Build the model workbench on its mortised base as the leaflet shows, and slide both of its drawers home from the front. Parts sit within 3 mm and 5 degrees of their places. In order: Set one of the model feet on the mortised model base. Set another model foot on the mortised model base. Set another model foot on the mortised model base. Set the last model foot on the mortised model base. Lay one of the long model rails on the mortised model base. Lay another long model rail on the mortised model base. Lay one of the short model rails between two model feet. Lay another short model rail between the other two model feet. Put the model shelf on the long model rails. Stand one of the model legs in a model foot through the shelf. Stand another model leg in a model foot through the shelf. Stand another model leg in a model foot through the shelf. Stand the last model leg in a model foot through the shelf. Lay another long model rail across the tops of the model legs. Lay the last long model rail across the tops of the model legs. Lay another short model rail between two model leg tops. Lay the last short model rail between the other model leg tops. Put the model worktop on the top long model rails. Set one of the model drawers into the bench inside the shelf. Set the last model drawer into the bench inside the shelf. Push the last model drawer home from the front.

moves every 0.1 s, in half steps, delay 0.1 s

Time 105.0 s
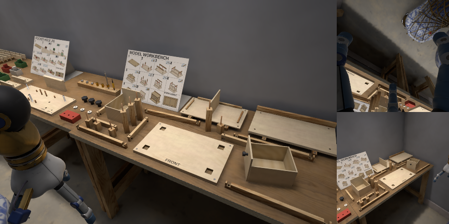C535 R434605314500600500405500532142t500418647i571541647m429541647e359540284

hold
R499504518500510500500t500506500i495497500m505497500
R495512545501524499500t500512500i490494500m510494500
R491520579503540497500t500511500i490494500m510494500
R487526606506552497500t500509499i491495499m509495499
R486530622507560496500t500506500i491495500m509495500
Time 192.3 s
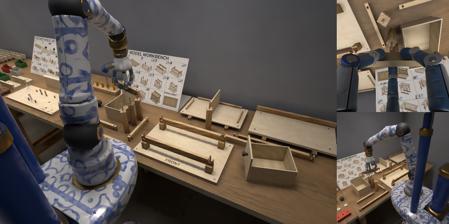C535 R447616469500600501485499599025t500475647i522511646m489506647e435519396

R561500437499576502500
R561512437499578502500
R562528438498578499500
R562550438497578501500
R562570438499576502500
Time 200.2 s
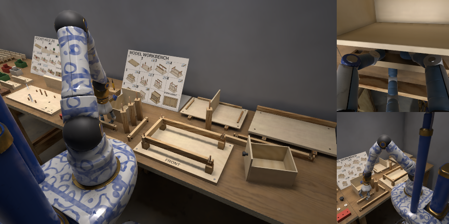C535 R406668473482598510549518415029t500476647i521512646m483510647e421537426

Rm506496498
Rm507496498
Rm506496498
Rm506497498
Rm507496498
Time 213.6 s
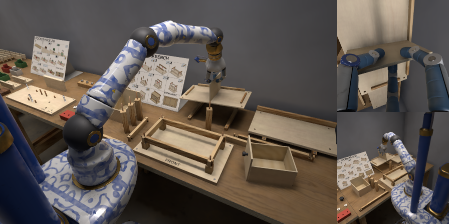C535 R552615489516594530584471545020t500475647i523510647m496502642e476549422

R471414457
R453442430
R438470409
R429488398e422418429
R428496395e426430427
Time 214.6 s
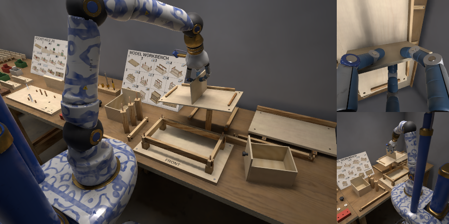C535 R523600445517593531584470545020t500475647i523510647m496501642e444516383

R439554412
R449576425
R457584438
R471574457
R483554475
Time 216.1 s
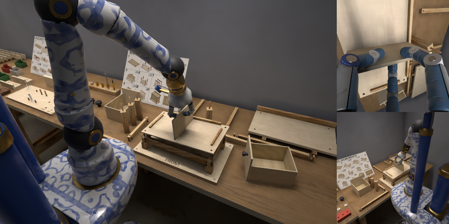C535 R508622423515592536586469542020t500475647i523510647m496501642e440515374

hold
R501500498504496508500
R502500497507492514500
R504500498507494512500
hold
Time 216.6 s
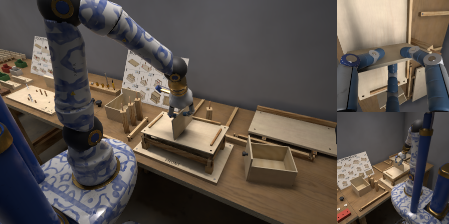C535 R508623423509592539586473544020t500475647i523510647m497501642e443515377

hold
hold
hold
R500500500502500501500
R500504500
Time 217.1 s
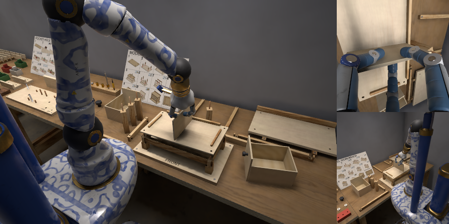C535 R508623423507591540586474544020t500475647i523510647m497501642e443515377

R502508501502500501500
R500510500502500501500
R500508500
R500506500
R500504500
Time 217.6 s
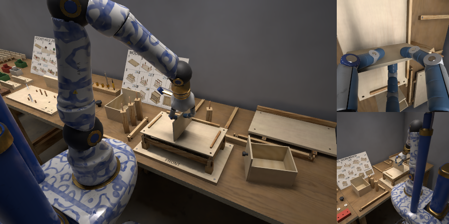C535 R508625423507591541586474543020t500475647i523510647m496501642e445516379

R498506499
R499506497
R501506498
R500506500
R500504500
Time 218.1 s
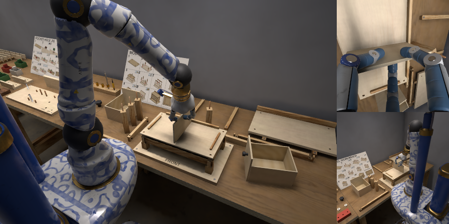C535 R508627423507591541586474543020t500475647i523510647m497501642e446516380

hold
hold
hold
R500512500
R500522500
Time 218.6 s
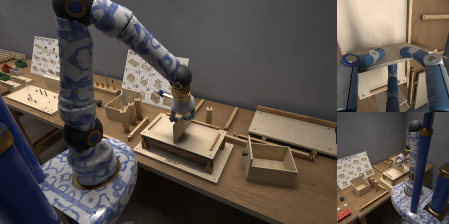C535 R508629423507591541586474543020t500475647i523510647m497501642e447517381

R500516500
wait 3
R500500500i498501500m506497496
Rt500501500i499500500m502499499
Rt500499500i501500500m499500500
R500500500t500498500i501501500m499501500
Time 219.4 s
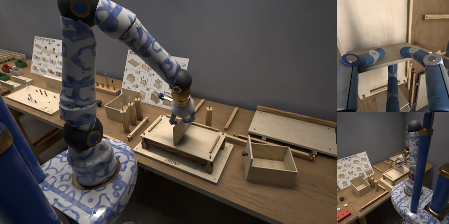C535 R508631423507591542586474543023t500473647i524510647m495502642e448517383

Rt500498500i502502500m498501500
Rt500497500i502502500m498501500
Rt500497500i502502500m498501500
hold
Rt500501500i500501500m495503502
Rt500503499i498500499m488508503
Rt500504500i497500500m487508504
hold
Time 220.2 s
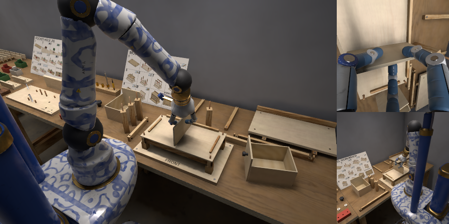C535 R508631423507591541586474543033t500472647i525512647m484509645e448517383

Rt500501500i497500500
R500496500t500499499i499501499m496502500
R499478502
R498456503t500499500i499502499m498501500
R507436512496496499500
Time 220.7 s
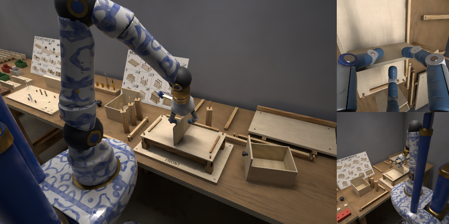C535 R508625423507591541586474544037t500472646i524513646m478512646e445516380

R520428525491492499500i500501500
R541444554481482497500m499501500
R559468577472472496500
R571492595466466497500
R575508600466466497500m499501501
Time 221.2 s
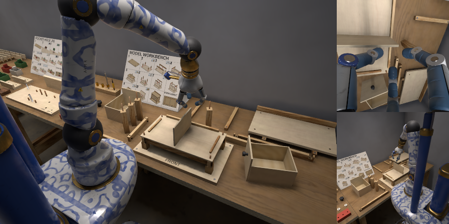C535 R519615438503597524576482563038t500472647i523514646m477513646e451520392

R573528593468466498500e569572627
R565544586471468500500
R550546569478474500500
R537536546486482500500
R519520522
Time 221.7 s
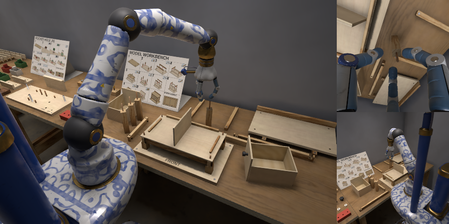C535 R534623457499600500557500582039t500472647i523514646m476514647e467539418

hold
hold
hold
Rt500511500i493495501m490505500
Rt500509502i494496501m490506500
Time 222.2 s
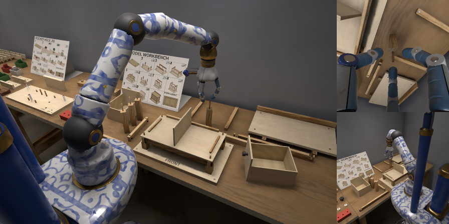C535 R535625458500600500557500582038t500474647i523513647m475515647e468540418

Rt500510501i493496501m490506500
Rt500511499i493496500m489506499
Ri492496500
Ri492495499
Rm498501500
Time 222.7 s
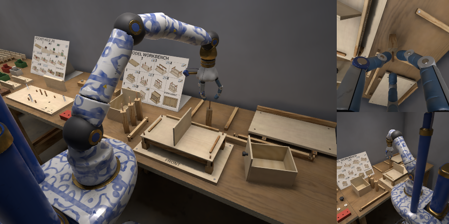C535 R535624458500600500557500582030t500490647i512507647m460523646e468540418

Ri497498499
hold
hold
R500524500500498500500
R500552500
R500570500
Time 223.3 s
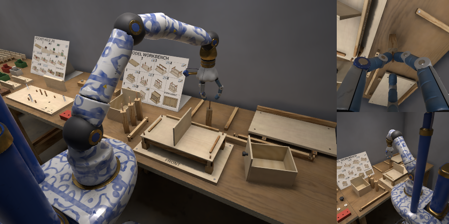C535 R535628457500600500556500583028t500490646i509505647m459523646e469541419

R500576500
R501574498
R503570499
R503556499
R506540499
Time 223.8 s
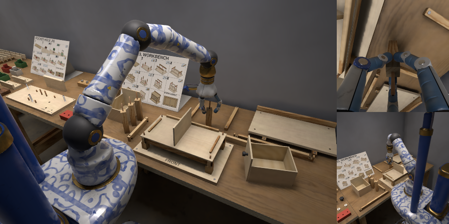C535 R535647458499600500556500583028t500490646i509505647m460523646e473548423

R503518499
R500506500
hold
hold
Rm506496500
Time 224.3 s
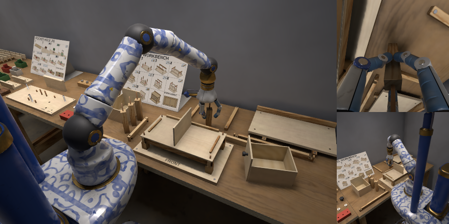C535 R536651458500600500556500583028t500490646i509505647m460523646e474549424

Rm504498501
Rm504498501
Rm504498501
Rm505497501
Rm505497500
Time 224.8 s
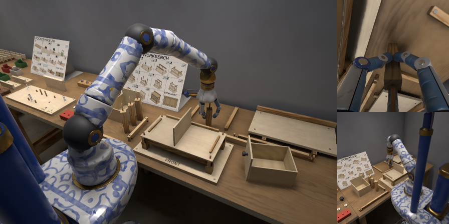C535 R536651458500600500556500583023t500490646i509505647m466520648e473549424

Rm506497500
Rm506497500
Rm506497500
Rm506496499
Rt500499500m506496499
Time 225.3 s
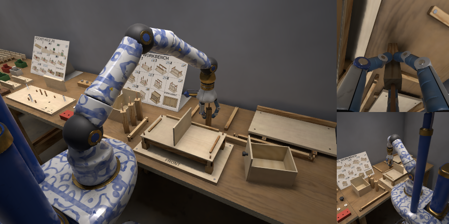C535 R536650458500600500556500583020t500490647i509504647m471517648e473549424

Ri498501500
R501494498i497502500
R502472494500502500500t500501500i497503500
R505442484500506500500t500502500i496503500
R509412465500514500500
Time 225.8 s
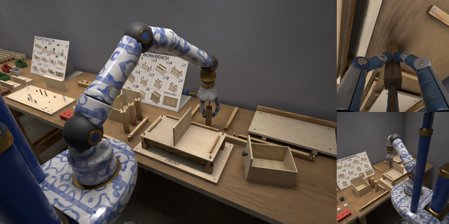C535 R536645456500600500557500582020t500490647i509505647m471517649e472546422

R515396448500520500500e480456465
R516390439499524502500e481458463
R517394437499524502500e487464462
R517418437499524502500
R519448436499526502500
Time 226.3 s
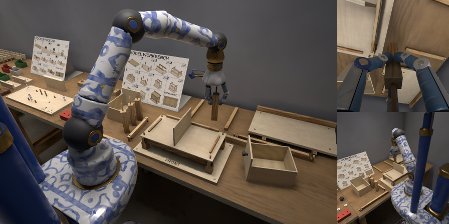C535 R540619441500600501573500569020t500490647i508506648m470517649e468535412

R524490424499530502500
R525522416499532502500
R520530429500526500500
R513526456500518500500
R505514482
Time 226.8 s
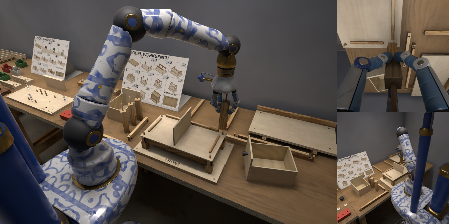C535 R546622424499600501587500550020t500490647i508506648m470517649e471534407

R502506494
hold
hold
R498500499501496498500
R498502499504492498500
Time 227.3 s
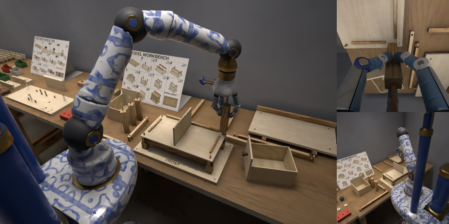C535 R546623423499600501587500550020t500490647i508506648m470517649e471534407

R498504499
R500506500
R500508500
R500510500
R500516500
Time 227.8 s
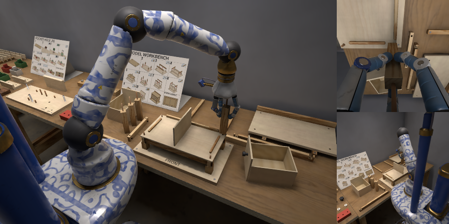C535 R546625423500600503585499552020t500490647i508506648m470517649e471534407

R500520500
R500514500
hold
hold
Ri501499499m493504501
Rt500500499i502499499
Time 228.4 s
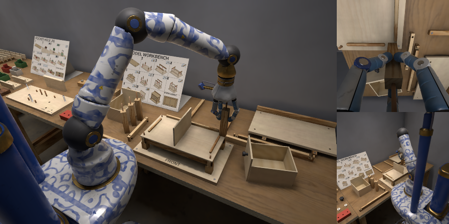C535 R546627423500600503585499552020t500490647i508506648m470517649e472535407

Ri504499500m492504501
Ri501500500m494503500
Ri499500500m496502499
Rm497502499
Rt500500501m499501499
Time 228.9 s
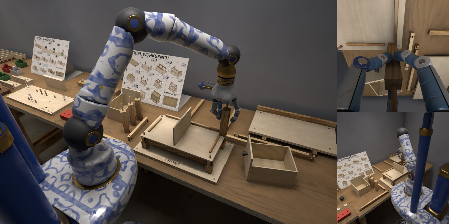C535 R546627423500600503585499552027t500490646i510505647m461522649e472535407

hold
hold
hold
R496484502
R494464506
R495438504
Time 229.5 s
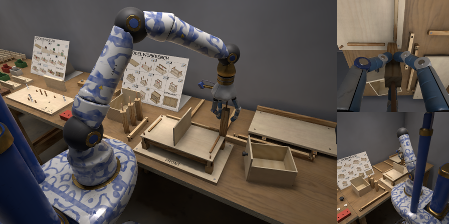C535 R545624424500600503585499552028t500490647i509505647m460522648e471534406

R497418501m499501499
R498408499
R492408502499498502500m499501499
R463420512499492502500
R431440521499486502500m500500499
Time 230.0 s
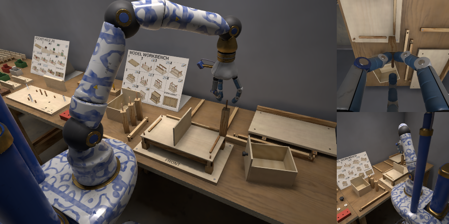C535 R542602425500600502584499554028t500490647i509505647m460523647e464528402

R401470530500482500500
R385498537500480500500
R381518539499478502500
R378526539499478502500
R381530539499478502500
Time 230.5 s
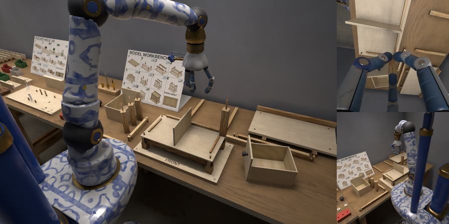C535 R513601433500600502573498568028t500490647i509505647m460523647e446518390

R379532538499478502500
R379532538499478502500
R379530538499478502500
R381530539499478502500
R381530539499478502500
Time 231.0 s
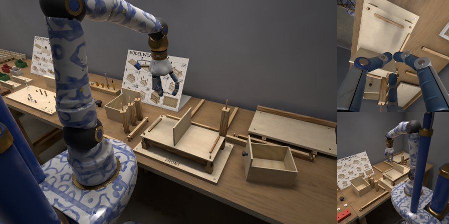C535 R481610443501600501558499582028t500490647i509505647m460523647e438515381

R381530539499478502500
R379530538499478502500
R381530539501478503500
R381530539501478503500
R385530537501478503500
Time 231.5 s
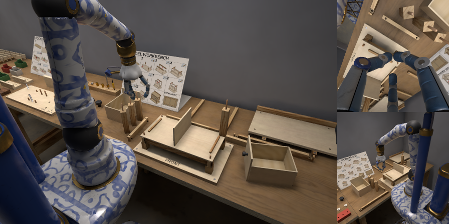C535 R450618453501600500540500592028t500490647i509505647m460523647e434516383

R396530534501480503500
R426530525501486503500
R458526516
R484516506502498501500
hold
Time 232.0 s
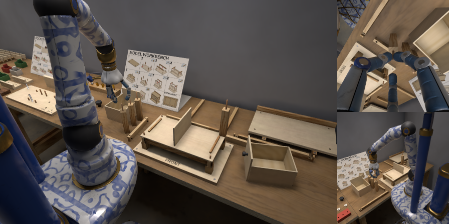C535 R433624458500600500530500595028t500490647i509505647m460523647e431517390

hold
R501500498499500502500
hold
hold
R502524501500498500500
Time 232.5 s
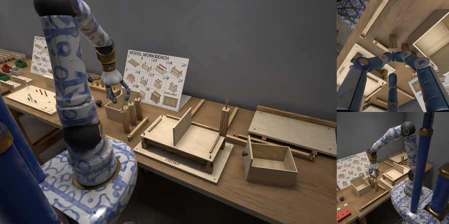C535 R433625458500600500530500595028t500490647i509505647m460523647e431517390

R503550499500496500500e489508531
R503570499
R500574500
R501576498
R502570501
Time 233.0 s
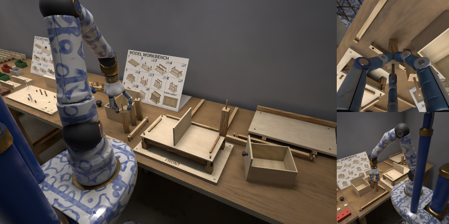C535 R433642458500600499529501596028t500490647i509505647m460523647e429521402

R503554499
R504538501
R504518501
hold
hold
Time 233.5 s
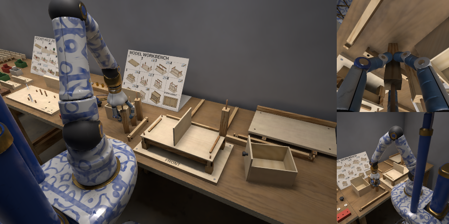C535 R434650458499600500529501596028t500490647i509505647m460523647e429524409

Rm507496500
R500500500m504498501
Rm504498501
Rm504498501
Rm505497501
Rm506497500
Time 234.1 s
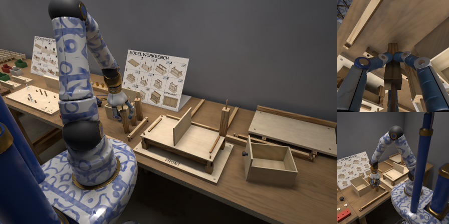C535 R434650458499600500529500596024t500490647i509505647m466520648e429524408

Rm506497500
Rm506496500
Rm506496499
Rt500500499m506496499
Ri498501500
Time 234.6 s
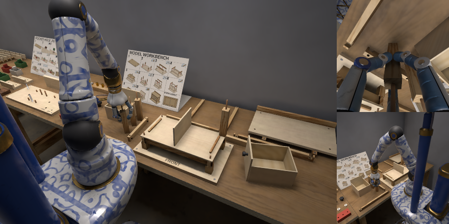C535 R434650458500600500529500596020t500490647i509504647m471517648e429524408

Rt500501498i498502499
R500494500t500502498i497503499
R500470500i496503499
R504442498500502500500
R524418499500512500500
